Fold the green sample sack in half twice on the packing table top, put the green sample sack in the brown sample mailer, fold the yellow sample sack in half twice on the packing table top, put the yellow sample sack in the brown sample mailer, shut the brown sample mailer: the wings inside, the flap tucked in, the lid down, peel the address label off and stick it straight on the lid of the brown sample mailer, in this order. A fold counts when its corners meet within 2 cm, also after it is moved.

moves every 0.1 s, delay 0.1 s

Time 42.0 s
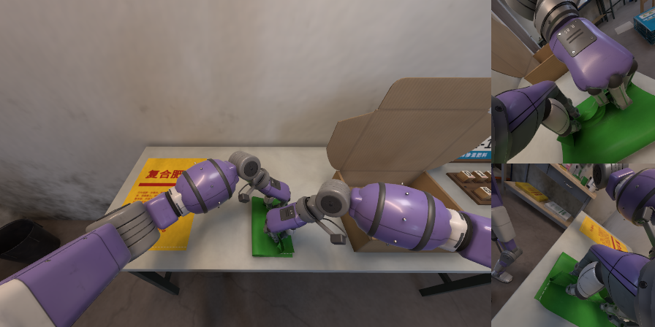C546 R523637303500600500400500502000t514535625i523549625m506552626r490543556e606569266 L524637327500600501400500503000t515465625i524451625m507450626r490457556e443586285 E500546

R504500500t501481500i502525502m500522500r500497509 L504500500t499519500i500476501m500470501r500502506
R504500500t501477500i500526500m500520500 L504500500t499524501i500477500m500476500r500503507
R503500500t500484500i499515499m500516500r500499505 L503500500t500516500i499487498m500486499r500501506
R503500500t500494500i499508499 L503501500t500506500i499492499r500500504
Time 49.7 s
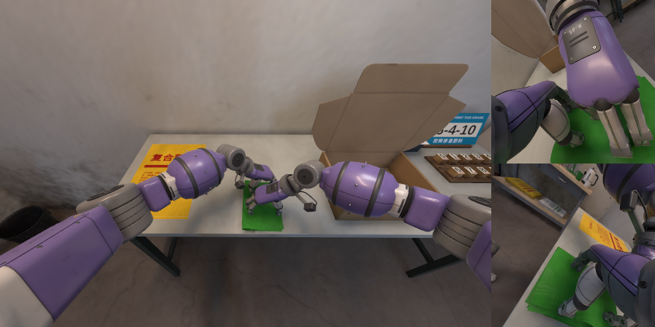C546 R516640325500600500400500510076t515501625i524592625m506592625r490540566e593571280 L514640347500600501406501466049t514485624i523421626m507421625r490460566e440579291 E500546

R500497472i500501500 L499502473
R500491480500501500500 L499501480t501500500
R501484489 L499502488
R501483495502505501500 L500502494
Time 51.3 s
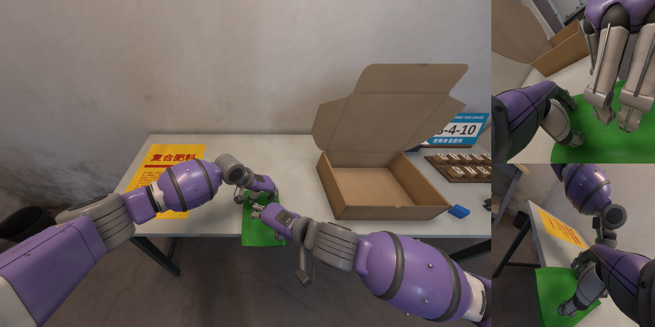C546 R515630308488595529431471566075t515502625i524592625m506592625r490540567e606583248 L514640337501600500406501466049t515485624i524421625m507421625r490460566e432581287 E500546

R499498494507517506500
R499500493507518505500e482523467 Li499500499
R499502493507518505500
R499503493507517505500 Lt500500501
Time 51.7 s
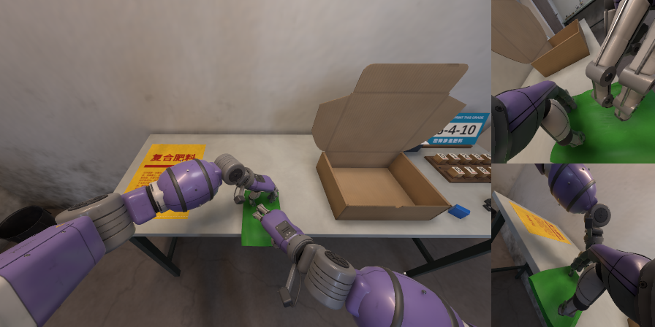C546 R514629306488591540453459578075t515502625i524592625m506592625r490540567e600592234 L514640337501600500406501467049t515485624i524422625m506421625r490460566e432581287 E500546

R500504492507517505500
R500504492507518505500 Li500500501
R499504492507517505500 Lm501499501
R499506493507517505500e469511470
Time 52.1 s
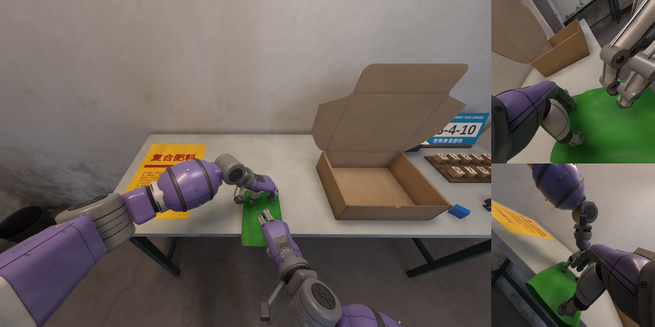C546 R514630303493586551477449583075t515502625i524592625m506592625r490540567e589600218 L514640337501600500406501467049t515485625i523421625m506421625r490460566e432581287 E500546

R499508494507516505500e473508478 Lt500500499
R499516495509513504500e482506490 Li501500500m500499500
R500528497513508502500e488504498 Lt500501499
R500535501515503501500e491505505
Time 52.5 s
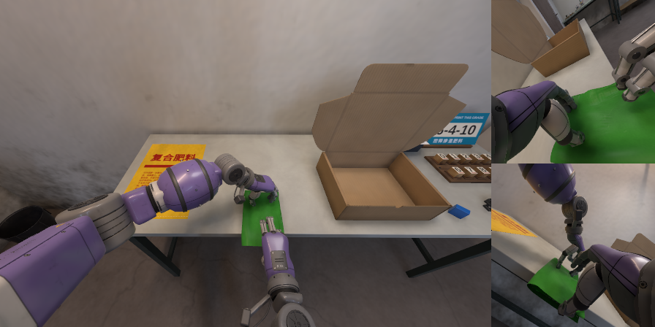C546 R514635301499578562498438578075t515502625i524592625m506592625r490540567e578604209 L514640337501600500406501466048t515485624i524421625m506421625r490460566e432581287 E500546

R499533507513500501500e491507512
R499525514509500500500
R500513521
R500504522501500500500 Li500499500
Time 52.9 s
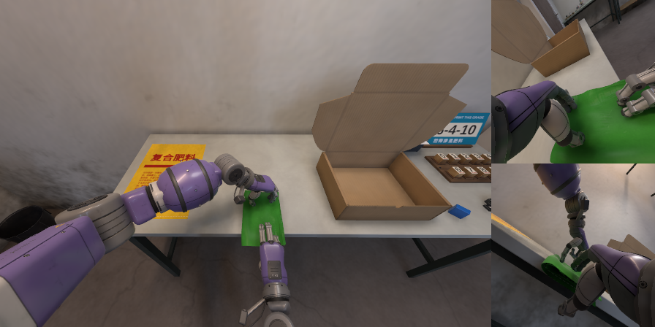C546 R514647305500567574499426567075t515502625i524592625m506592625r490540567e574606213 L514640336501600500406501466049t515485624i524422625m506421625r490460566e432581287 E500546

R500501518
R500500511
hold
R501500501 Lt500500501
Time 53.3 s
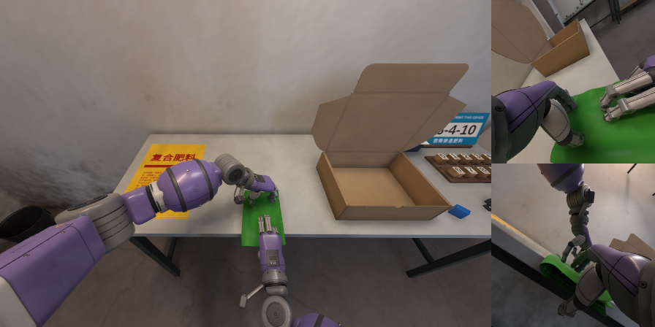C546 R514648311500567574500426567075t515502625i524592625m506592625r490540567e572608217 L514640336501600500406501466049t515485624i524421625m506421625r490460566e432581287 E500546

hold
hold
hold
R500500499t500504500i500495500m500495500 L500497500
R500499498 L499492500
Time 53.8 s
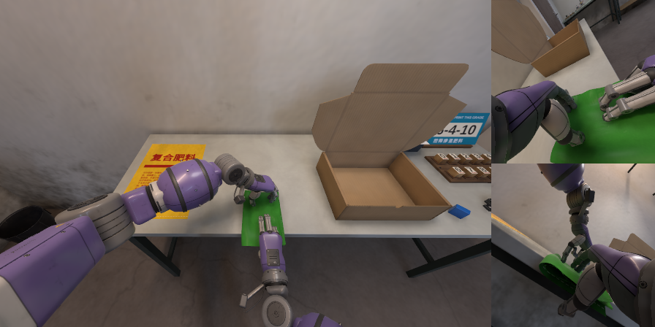C546 R514648311500567574500426567075t515502625i524592625m506592625r490540567e572608218 L514640336501600500406501466049t515485625i524421625m506421625r490460566e432581287 E500546

R500498498i500495500m500495500 L498484501500499500500
R500497498t500503500i500495500m500495500 L495478501500498500500
R500497498t500504500i500495500m500495500 L487475500500494500500m500501500
R500498498i500495500m500495500 L477477499500489500500
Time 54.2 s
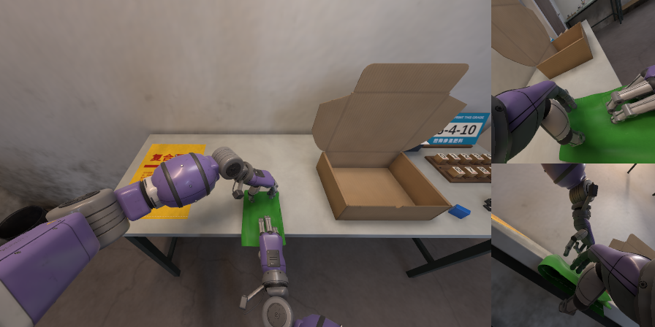C546 R514647311500567574500426567064t515506625i524585625m506585625r490540567e572608217 L513633337500600500407500464050t515485625i524421625m506420626r490460566e430579288 E500546

R500498497t500503500i500495500m500495500 L468477500500485500500
R500498497t500504500i500495500m500495500 L464479501500483500500
R500498498t500504500i500495500m500495500 L462481504500482500500e470490488
R500497498t500504500i500495500m500495500 L462484506499481500500
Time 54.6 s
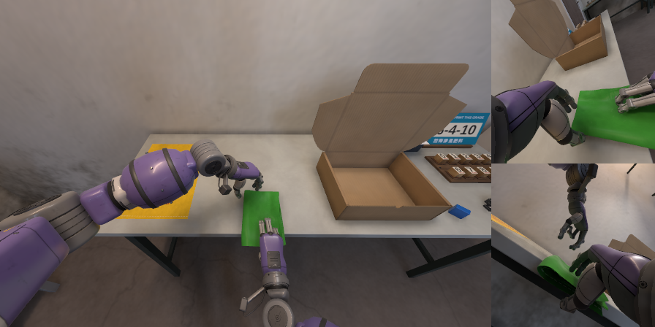C546 R514646309500567574500426567053t515510625i524579625m506579625r490540567e573607216 L499623337501600501417501444049t515485625i524421625m506421626r490460566e418577284 E500546

R500497498t500504500i500495500m500495500 L462486510499481500500
R500498498t500504500i500495500m500495500 L464489511499482500500
R500498498t500504500i500495500m500495500 L463487513500482501500
R500498498t500505500i500495500m500495500 L462488513500482501500
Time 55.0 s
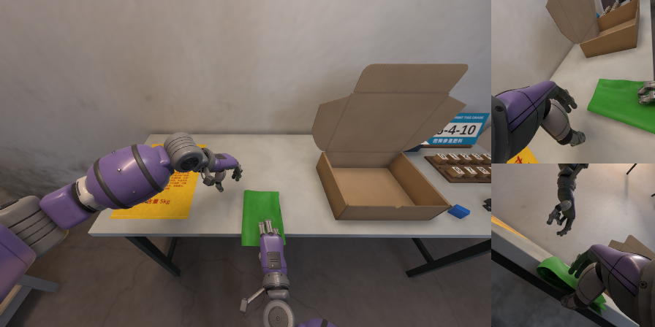C546 R514645309500567574500426567043t515515625i524572625m506573625r490540567e573607215 L483618341501600500435500424049t515485625i524421625m506421626r490460566e408573279 E500546

R499498497t500505500i500495500m500495500 L462488513500482500500
R499498497t500505500i500494500m500495500 L463488513500482500500
R500497498t500505500i500494500m500495500 L464488512500482500500
R500497498t500506500i500494500m500495500 L466489511500483501500
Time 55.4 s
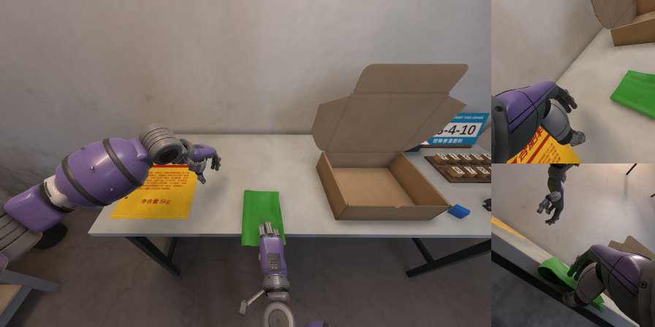C546 R514644308500567574500426567030t515521625i524566626m506567625r490540567e574607215 L467612346501600500457500410049t515485625i524421625m506421626r490460566e401570275 E500546

R500498498t500506500i500494500m500495500 L473491509500486501500
R500498498t500506500i500494500m500495500 L481494506500491500500
R500498498t500506500i500494500m500495500 L491497503500496500500
R500498498t500506500i500494500m500495500 L497500501
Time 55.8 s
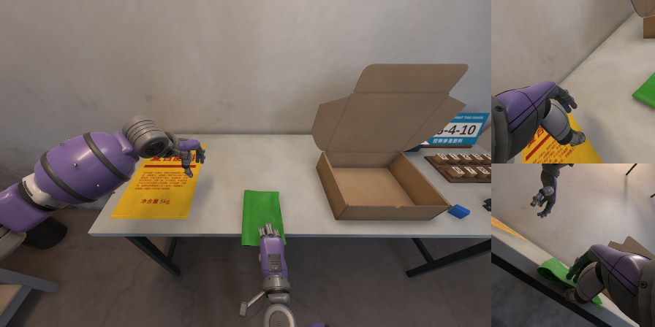C546 R514643307500567574500426567017t515528625i524559626m506561626r490540567e574606214 L457609350500600500474500403049t515485625i524421625m506421626r490460566e398568273 E500546

R500499498t500506500i500494500m500495500
R500499498t500506500i500493500m500495500
R500499497t500506500i499492499m500494500
R500499497t500507500i499492498m500494500
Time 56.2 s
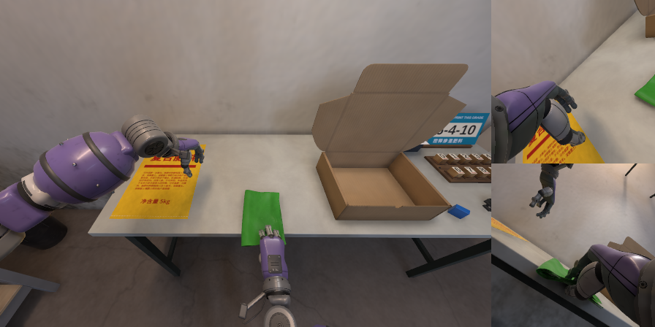C546 R514642306500567574500426567006t515534625i525554627m506555626r490540567e574606213 L457609350500600500474500403049t515485625i524421625m506421626r490460566e397568273 E500546

Rt500508499i499495498m500493499
R500501498t500506499m500497499
Rt500513496i497492497m500493496r500500498
R500500499t501520493i496489496m499490494r500500497
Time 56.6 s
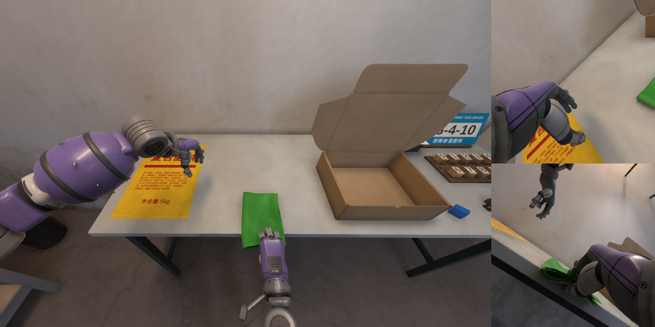C546 R514642305500567574500426567004t515534626i525552626m507554627r490540567e574606212 L457609350500600500474500403049t515485625i524421625m506421626r490460566e397568273 E500546

R501495501499500500500t502524491i496487495m499488493r500500497
R501488502498500500500m498488494r500500497
R500479504496500500500r500500497
R500469508495500500500r500500497
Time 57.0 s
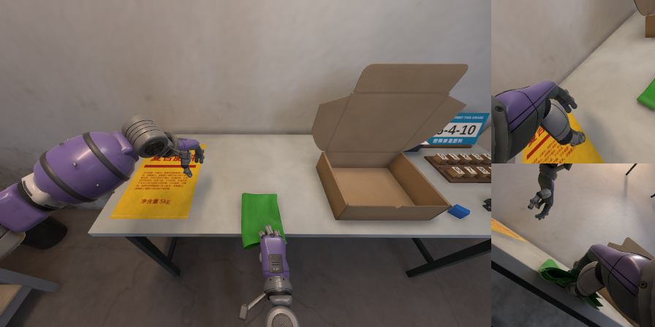C546 R514639306500568573500427568000t516536625i527550626m507553627r490541563e575606212 L457609350500600500474500403049t515485625i524421625m506421626r490460566e397568273 E500546

R500461514493500500500i494489496r500500497e501501505
R500456519491500500500t502522492r500501497e498504515
R501453524490501500500e494507527
R500454527490500500500r500501497e490509538
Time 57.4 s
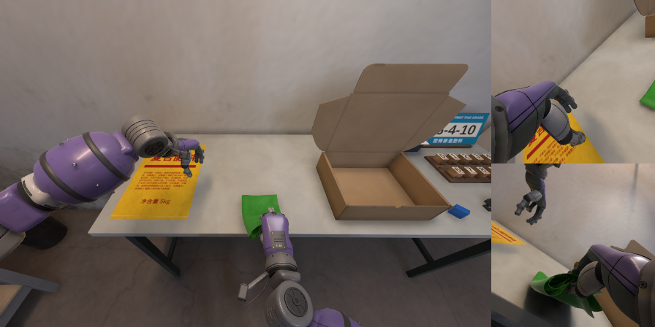C546 R514622312500576565500435576000t514536625i525550626m505553627r490541559e575606214 L457609350500600500474500403049t515485625i524421625m506421626r490460566e397568273 E500546

R499457532490500500500e486508549 Le498497501
R500460536489499500500r500501498
R504460536490499500500
R510462532491500500500r500501499
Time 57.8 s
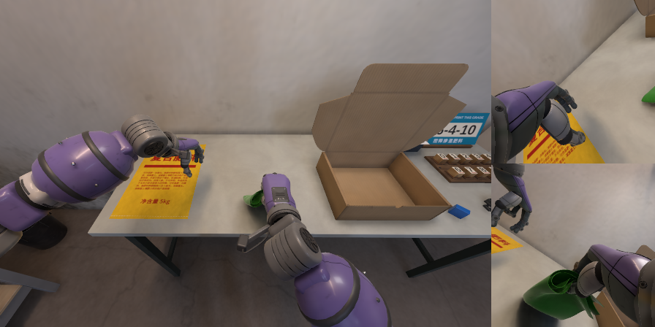C546 R515604325500585553500447585000t514536625i525550626m505552626r490542556e570609233 L457609350500600500474500403049t515485625i524421625m506421626r490460566e397567273 E500546

R521464525493500500500
R531466519495500500500
R538466516496500500500
R540467514497500500500e523482526
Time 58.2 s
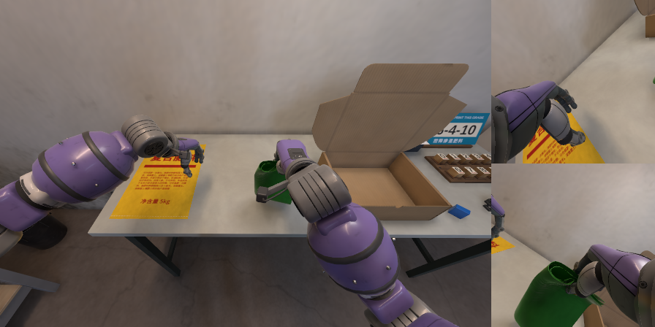C546 R525589335500590544500456590000t514536625i525550626m505552626r490543555e568606252 L457609350500600500474500403049t515485625i524421625m506421626r490460566e397567273 E500546

R541468514497500500500
R541470514497500500500
R544476515497501500500
R546484516498501500500
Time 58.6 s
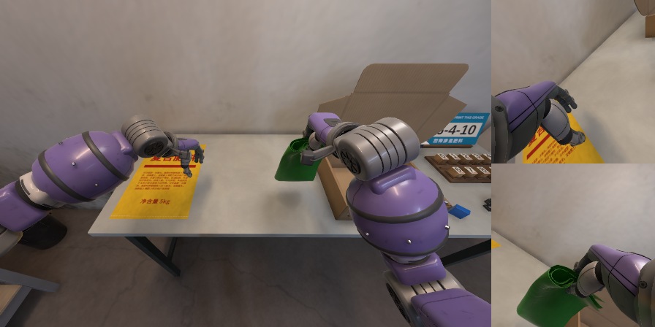C546 R542576341499591540500460591000t514536625i525550626m505552626r490543555e577598262 L457609350500600500474500403049t515485625i524421625m506421626r490460566e397567273 E500546

R548492517498500500500
R550496517
R551498518499500499500
R551499518499501499500
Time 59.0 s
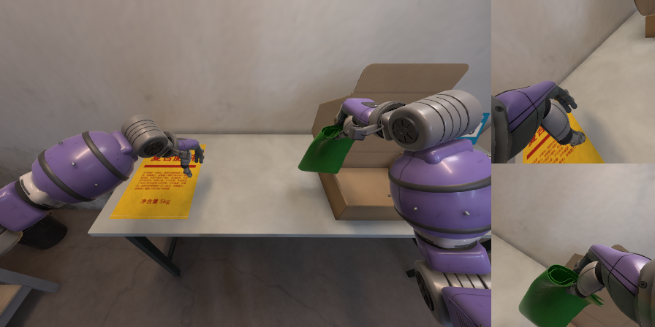C546 R563573348499593538500462593000t514536625i525550626m505552626r490543555e588592263 L457609350500600500474500403049t515485625i524421625m506421626r490460566e397567273 E500546

R551498518499501500500
R550498517499500500500
R551498517499500500500
R547498516499500500500
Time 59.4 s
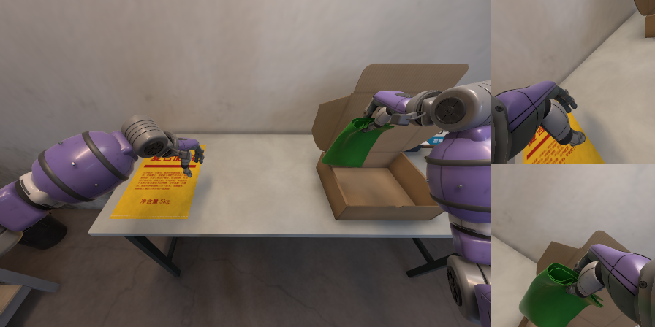C546 R585572356500593536500464593000t514536625i525550626m505552626r490543555e596586262 L457609350500600500474500403049t515485625i524421625m506421626r490460566e397567273 E500546

R537498512
R525499508499501500500
R512500504
hold
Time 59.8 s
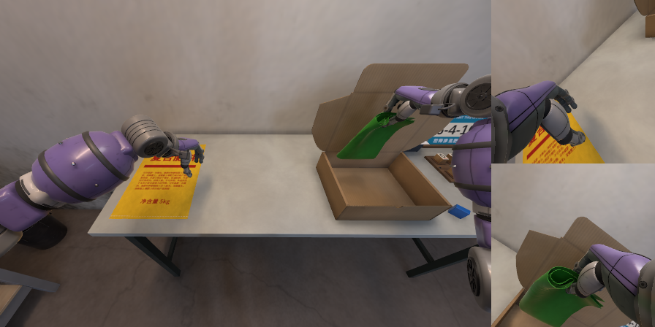C546 R599571360500594534500466594000t514536625i525550626m505552626r490543555e600580263 L457609350500600500474500403049t515485625i524421625m506421626r490460566e397567273 E500546

R500500500
hold
hold
hold
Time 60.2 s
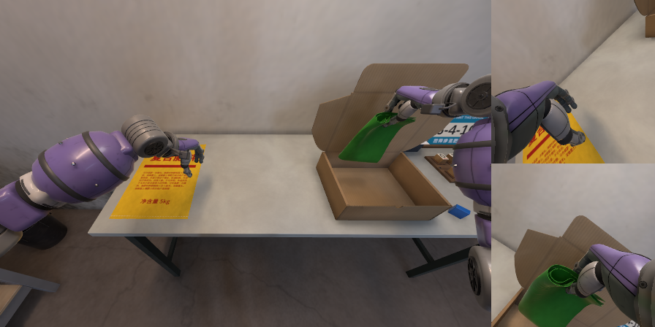C546 R599571361500594534501466594000t514536625i525550626m505552626r490543555e600580263 L457609350500600500474500403049t515485625i524421625m506421626r490460566e397567273 E500546

hold
hold
hold
hold
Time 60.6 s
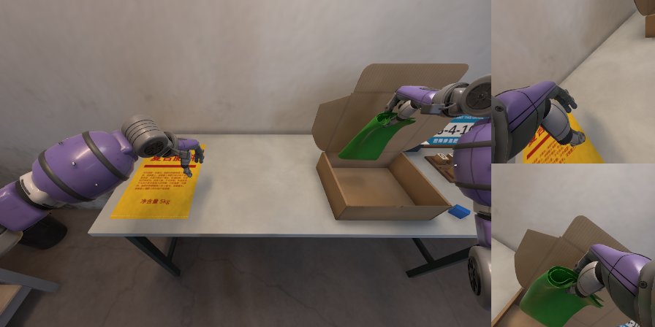C546 R599571360500594534501466594000t514536625i525550626m505552626r490543555e600580263 L457609350500600500474500403049t515485625i524421625m506421626r490460566e397567273 E500546

hold
hold
hold
hold
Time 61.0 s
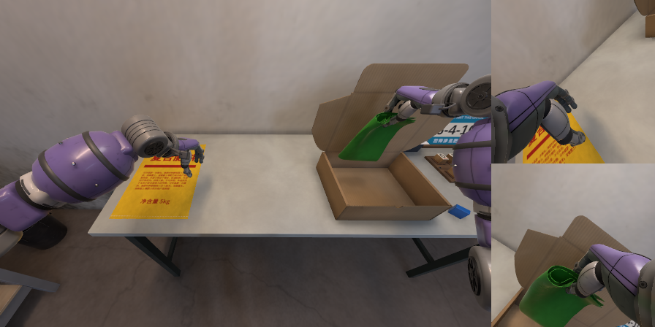C546 R599571360500594534501466594000t514536625i525550626m505552626r490543555e600580263 L457609350500600500474500403049t515485625i524421625m506421626r490460566e397567273 E500546

hold
R500501501
R500508503
R499517507501500500500
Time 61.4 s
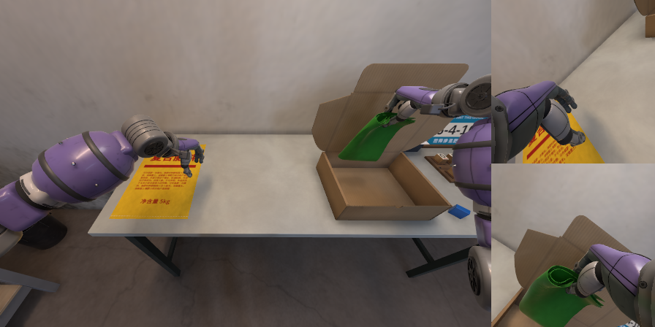C546 R599572361500594534501466594000t514536625i525550626m505552626r490543555e600580263 L457609350500600500474500403049t515485625i524421625m506421626r490460566e397567273 E500546

R499530512502500500500
R499541515502500500500
R499545514502500500500
R499544510
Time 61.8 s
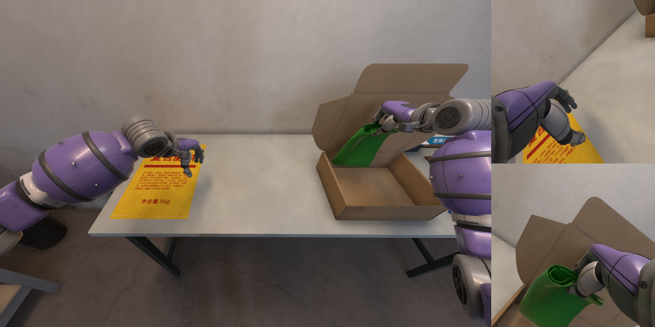C546 R598586366499593536500464593000t514536625i525550626m505552626r490543555e597585262 L457609350500600500474500403049t515485625i524421625m506421626r490460566e397567273 E500546

R500540503499500499500
R500536497497500500500
R499533490495500500500
R499533484493500500500e496509488
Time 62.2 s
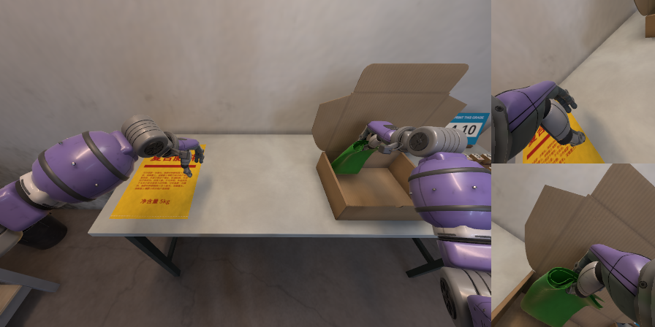C546 R598602367500594534500466594000t514536625i525550626m505552626r490543555e594590259 L457609350500600500474500403049t515485625i524421625m506421626r490460566e397567273 E500546

R500531481492500500500
R500530479491500500500
R500530476490500500500
R500528475490500500500
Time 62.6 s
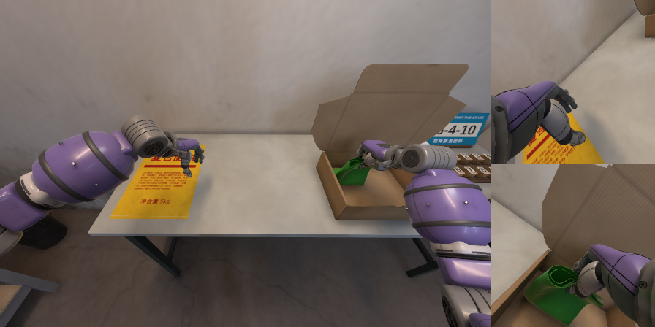C546 R598616358500597523500477597000t514536625i525550626m505552626r490543555e593593253 L457609350500600500474500403049t515485625i524421625m506421626r490460566e397567273 E500546

R500527476490500500500
R500526478490500500500
R500526479490500500500
R500525481489500500500
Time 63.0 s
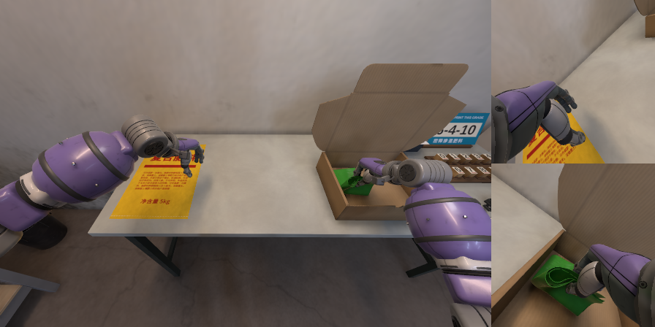C546 R598628347500600508500492600000t514536625i525550626m505552626r490543555e594595247 L457609350500600500474500403049t515485625i524421625m506421626r490460566e397567273 E500546

R500522483489500500500
R500519486491500500500
R500514489493500500500
R500509493495500500500
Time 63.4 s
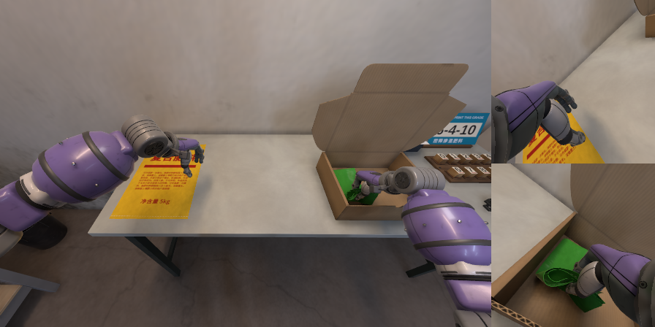C546 R598637340500600494500506600000t514536625i525550626m505552626r490543555e594595245 L457609350500600500474500403049t515485625i524421625m506421626r490460566e397567273 E500546

R500504497
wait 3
Rt502518494i497492497m500493496r500500501
R500501499t501503498i500506501m501506499r500499505
R500501498t501485500i501521501m501520500r500498508
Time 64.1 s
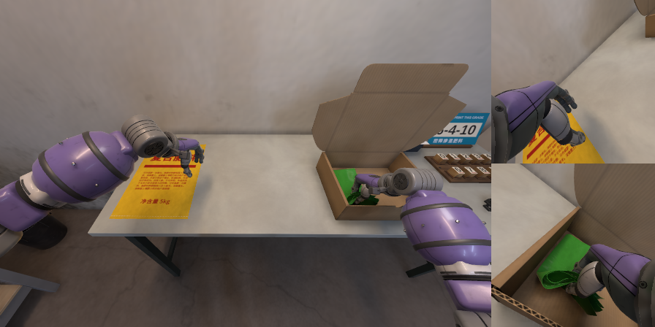C546 R598638339500600491500509600000t514536625i525550626m506552626r490543556e594595245 L457609350500600500474500403049t515485625i524421625m506421626r490460566e397567273 E500546

R500500498t501478500i500524501m500525500r500499507
R500499499t500478500i499523499m500520500r500499505
R500499499t500489499m500510499r500499504
R500496498
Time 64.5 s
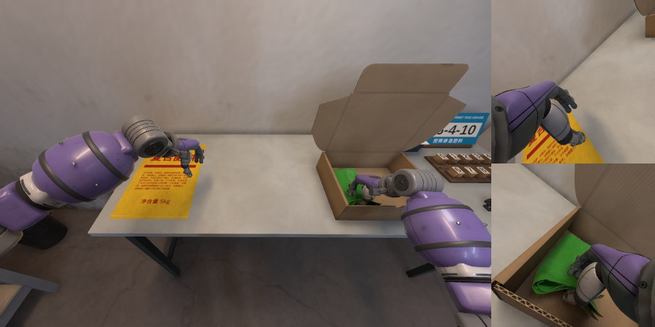C546 R598638338500600491500509600042t515518625i525574627m506576626r490541564e594595244 L457609350500600500474500403049t515485625i524421625m506421626r490460566e397567273 E500546

R500492498501500500500
R500484498502500500500
R500477499503500500500
R500467501504500500500
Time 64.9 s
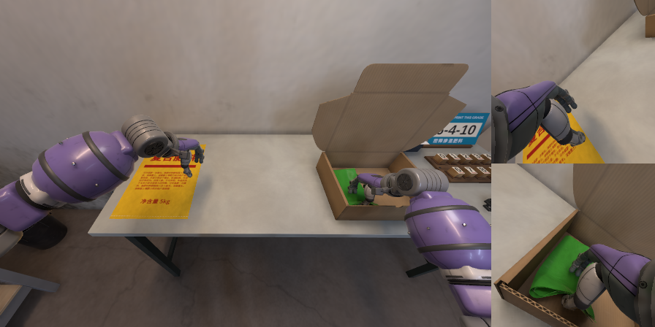C546 R598634337500600493500507600049t515515624i524579626m506579625r490540566e595594243 L457609350500600500474500403049t515485625i524421625m506421626r490460566e397567273 E500546

R499458503506500500500
R495456504507499500500
R486460505506498500500
R472470505504497500500
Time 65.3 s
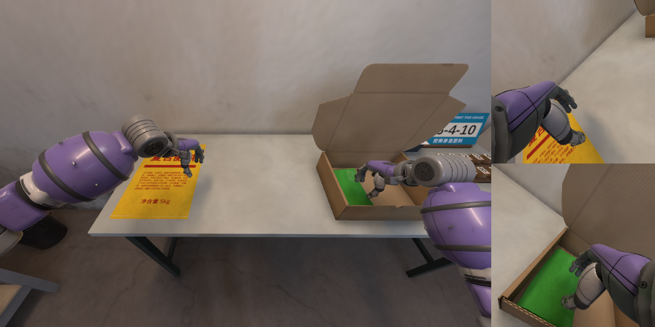C546 R597618338500600501500499600049t515515624i524579626m506579625r490540566e599592243 L457609350500600500474500403049t515485625i524421625m506421626r490460566e397567273 E500546

R460481505501496500500e490505514
R452489506499494501500
R448493507499493501500
R449497509499494500500
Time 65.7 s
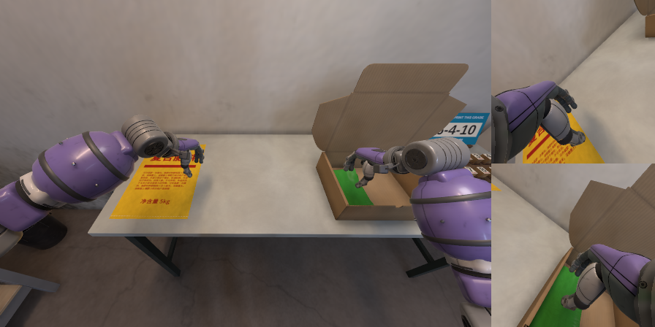C546 R582609341500600504494496600049t515515624i524579626m506579625r490540566e595593248 L457609350500600500474500403049t515485625i524421625m506421626r490460566e397567273 E500546

R448500511499493500500
R448501512498493500500
R448501512498493500500
R449501512499493500500
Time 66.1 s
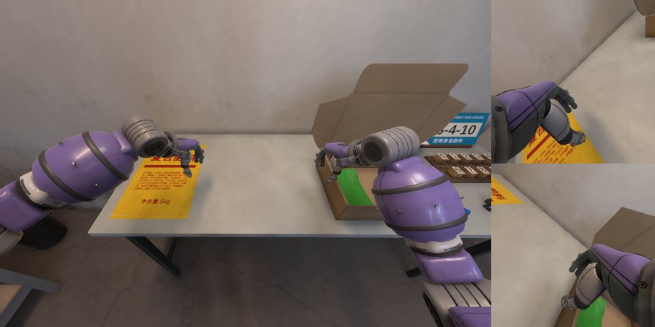C546 R560608345500600502484498599049t515515624i524579626m506579625r490540566e587595258 L457609350500600500474500403049t515485625i524421625m506421626r490460566e397567273 E500546

R452502511499494500500
R461501509499495500500
R474501506500497500500
R487500503
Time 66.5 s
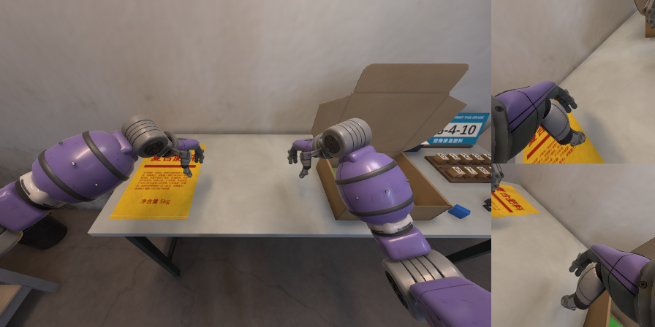C546 R540609349500600500475500597049t515515624i524579626m506579625r490540566e577595268 L457609350500600500474500403049t515485625i524421625m506421626r490460566e397567273 E500546

hold
hold
hold
R510500498
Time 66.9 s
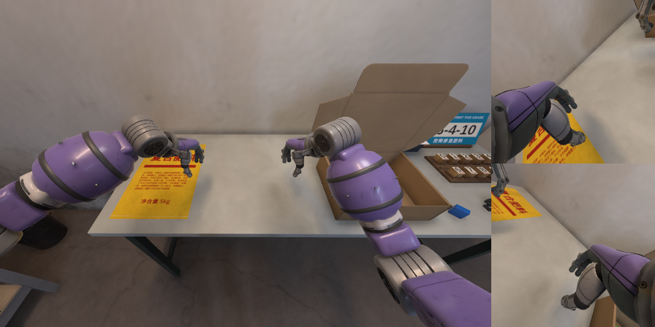C546 R537609350500600500474500597049t515515624i524579626m506579625r490540566e575595269 L457609350500600500474500403049t515485625i524421625m506421626r490460566e397567273 E500546

R521500496500502500500
R535499493501504500500
R545499490501505501500
R551498489502505501500
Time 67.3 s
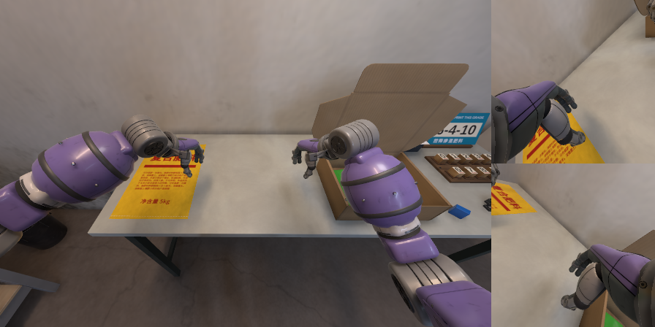C546 R547608348500600501478499598049t515515624i524579626m506579625r490540566e580595265 L457609350500600500474500403049t515485625i524421625m506421626r490460566e397567273 E500546

R554499489502506500500
R554499490501506500500e522496477
R554500491501506500500
R554502493501506500500
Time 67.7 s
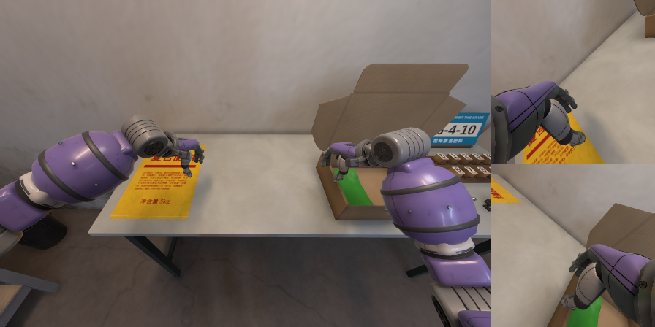C546 R570608344499600504486496599049t515515624i524579626m506579625r490540566e591594255 L457609350500600500474500403049t515485625i524421625m506421626r490460566e397567273 E500546

R554505496501506500500
R553507500501506500500
R553510502502506500500
R547513503502505500500
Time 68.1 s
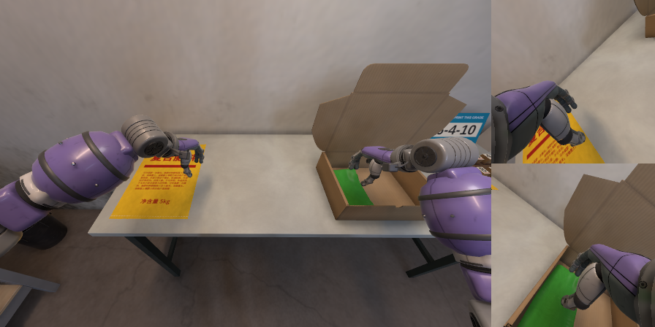C546 R593610343499600505495495600049t515515624i524579626m506579625r490540566e598591248 L457609350500600500474500403049t515485625i524421625m506421626r490460566e397567273 E500546

R542518502501505499500
R530524502
R522529502
R516531502
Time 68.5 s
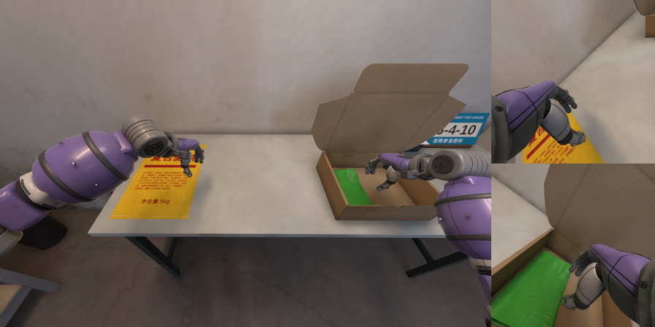C546 R609619344500600507500493600049t515515624i524579626m506579625r490540566e601589245 L457609350500600500474500403049t515485625i524421625m506421626r490460566e397567273 E500546

R514530502
R510524501
R508517501
R504508500
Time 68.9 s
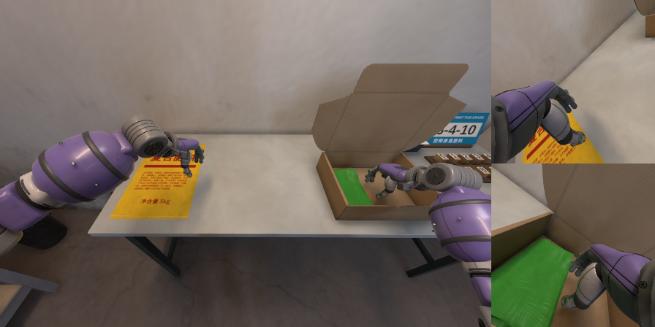C546 R614630344500600507500493600049t515515624i524579626m506579625r490540566e599591245 L457609350500600500474500403049t515485625i524421625m506421626r490460566e397567273 E500546

R501502500
hold
hold
R499505501
R497510501
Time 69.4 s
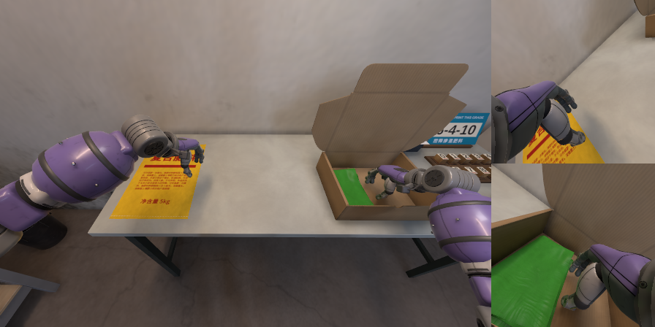C546 R615631344500600507500493600049t515515624i524579626m506579625r490540566e599591246 L457609350500600500474500403049t515485625i524421625m506421626r490460566e397567273 E500546

R496515501
R497517500
R498515500
R499510499
